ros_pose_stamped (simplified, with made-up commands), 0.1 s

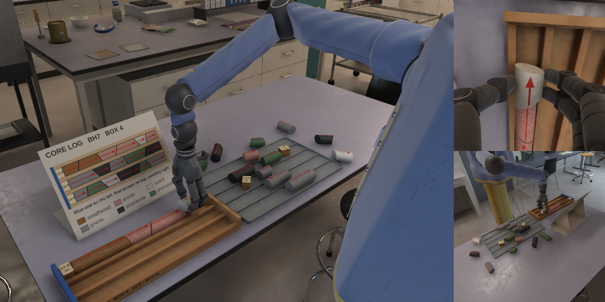R 703 -168 72, 0 0 -100, -94 35 0, 36, tips 0 -30 176, 15 28 178, -15 28 177. Base. Camera 102 650 857, 42 -75 -51, -87 -49 0
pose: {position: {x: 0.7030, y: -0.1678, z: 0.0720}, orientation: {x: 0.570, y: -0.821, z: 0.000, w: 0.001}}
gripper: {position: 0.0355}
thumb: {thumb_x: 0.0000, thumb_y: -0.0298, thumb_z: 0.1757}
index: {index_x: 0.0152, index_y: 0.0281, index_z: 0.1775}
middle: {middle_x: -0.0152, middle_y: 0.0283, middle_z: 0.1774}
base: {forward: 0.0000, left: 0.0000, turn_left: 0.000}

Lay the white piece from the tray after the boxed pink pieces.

pose: {position: {x: 0.7056, y: -0.1649, z: 0.0581}, orientation: {x: 0.570, y: -0.821, z: -0.007, w: -0.003}}
gripper: {position: 0.0206}
thumb: {thumb_x: 0.0000, thumb_y: -0.0010, thumb_z: 0.1641}
index: {index_x: 0.0152, index_y: 0.0065, index_z: 0.1699}
middle: {middle_x: -0.0152, middle_y: 0.0068, middle_z: 0.1698}
